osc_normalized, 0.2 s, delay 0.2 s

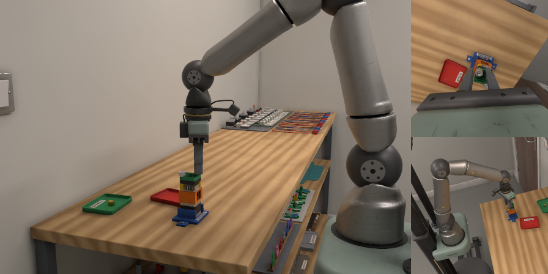R 443 40 128, 0 0 -100, -39 92 0, 28. Camera 59 998 414, 35 -92 -20, -93 -36 0

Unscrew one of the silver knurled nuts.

[0.000, 0.000, 0.000, 0.000, 0.000, 0.089, 0.99]
